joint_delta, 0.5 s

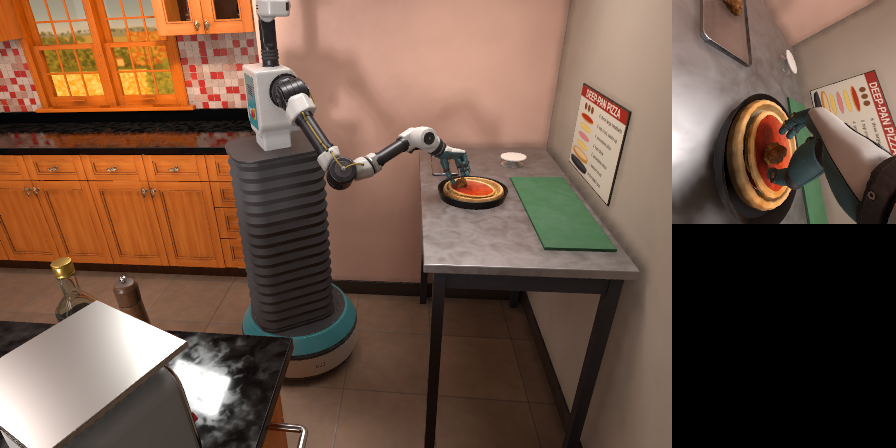R joints 13 40 99 30 -60 -19, 537 -473 75, 25 -37 -89, 94 33 13, 56, tips 15 11 124, 24 82 125, 6 83 126, -10 41 60, -21 39 55. Torso joints 400. Base. Camera -475 -1800 740, 32 83 -46, 92 -39 -5

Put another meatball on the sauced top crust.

R590408530456379466501t500500500i500501500m500501500r500499505l500501504 B500500500
